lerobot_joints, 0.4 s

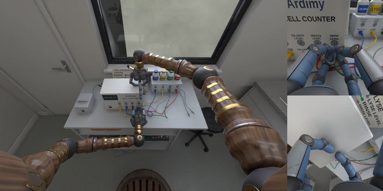R joints 11 77 -90 66 79 -83 138, 788 39 1058, 1 4 -100, 12 -99 -4, 8, tips 0 -14 160, 146 0 157, 0 13 159, -144 0 160. L joints 48 38 -129 97 -55 -78 -119, 651 41 922, 99 2 -14, 12 -70 70, 7, tips 0 14 179, 15 -1 179, 1 -13 179, -12 0 179. Torso joints 507. Base. Head 0 50. Camera 111 1 1747, 64 0 -77, 0 -100 0
{"right_j1.pos": 11.4, "right_j2.pos": 77.2, "right_j3.pos": -89.7, "right_j4.pos": 66.1, "right_j5.pos": 79.0, "right_j6.pos": -83.0, "right_j7.pos": 138.1, "right_grip.pos": 4, "right_thumb_x.pos": 0.0, "right_thumb_y.pos": -14.3, "right_thumb_z.pos": 159.7, "right_index_x.pos": 145.9, "right_index_y.pos": -0.1, "right_index_z.pos": 157.5, "right_middle_x.pos": 0.1, "right_middle_y.pos": 12.9, "right_middle_z.pos": 158.7, "right_ring_x.pos": -143.9, "right_ring_y.pos": 0.0, "right_ring_z.pos": 159.5, "left_j1.pos": 47.9, "left_j2.pos": 37.9, "left_j3.pos": -129.2, "left_j4.pos": 97.1, "left_j5.pos": -55.3, "left_j6.pos": -78.1, "left_j7.pos": -119.2, "left_grip.pos": 4, "left_thumb_x.pos": 0.0, "left_thumb_y.pos": 13.8, "left_thumb_z.pos": 179.0, "left_index_x.pos": 15.0, "left_index_y.pos": -0.7, "left_index_z.pos": 178.6, "left_middle_x.pos": 0.5, "left_middle_y.pos": -12.7, "left_middle_z.pos": 178.8, "left_ring_x.pos": -11.6, "left_ring_y.pos": 0.3, "left_ring_z.pos": 178.9, "t1.pos": 507.1, "forward.pos": 0.0, "left.pos": 0.0, "turn_left.pos": 0.0, "pan.pos": 0.1, "tilt.pos": 50.1}

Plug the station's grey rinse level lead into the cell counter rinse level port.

{"right_j1.pos": 11.2, "right_j2.pos": 76.2, "right_j3.pos": -90.2, "right_j4.pos": 65.4, "right_j5.pos": 78.4, "right_j6.pos": -82.2, "right_j7.pos": 137.8, "right_grip.pos": 0, "right_thumb_x.pos": 0.0, "right_thumb_y.pos": -0.5, "right_thumb_z.pos": 150.7, "right_index_x.pos": 136.5, "right_index_y.pos": -0.1, "right_index_z.pos": 164.7, "right_middle_x.pos": 0.1, "right_middle_y.pos": -7.2, "right_middle_z.pos": 143.8, "right_ring_x.pos": -135.8, "right_ring_y.pos": 0.0, "right_ring_z.pos": 166.5, "left_j1.pos": 47.3, "left_j2.pos": 37.9, "left_j3.pos": -128.3, "left_j4.pos": 96.5, "left_j5.pos": -55.0, "left_j6.pos": -77.8, "left_j7.pos": -119.6, "left_grip.pos": 0, "left_thumb_x.pos": 0.0, "left_thumb_y.pos": 6.6, "left_thumb_z.pos": 174.8, "left_index_x.pos": 4.5, "left_index_y.pos": 0.3, "left_index_z.pos": 173.2, "left_middle_x.pos": 0.3, "left_middle_y.pos": -1.5, "left_middle_z.pos": 172.7, "left_ring_x.pos": 0.4, "left_ring_y.pos": -0.4, "left_ring_z.pos": 171.9, "t1.pos": 505.7, "forward.pos": 0.0, "left.pos": 0.0, "turn_left.pos": 0.0, "pan.pos": 0.1, "tilt.pos": 50.1}
